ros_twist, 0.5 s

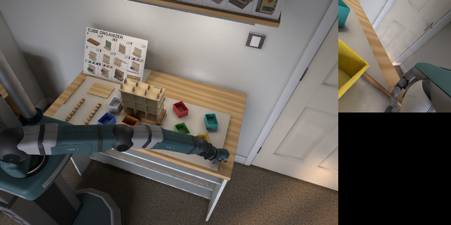R 732 402 11, 6 2 -100, 86 51 6, 0, tips 18 36 106, 19 54 108, 7 44 64. Base. Camera 652 -263 1108, -18 62 -76, 95 31 3

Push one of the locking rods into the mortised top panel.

twist: {linear: {x: 0.000, y: 0.001, z: 0.123}, angular: {x: 0.00, y: 0.00, z: 0.00}}
gripper: {position: 0.000}
thumb: {thumb_x: 0.000, thumb_y: 0.000, thumb_z: 0.000}
index: {index_x: 0.001, index_y: -0.003, index_z: 0.000}
middle: {middle_x: 0.000, middle_y: 0.000, middle_z: 0.000}
cmd_vel: {linear: {x: 0.000, y: 0.000}, angular: {z: 0.000}}
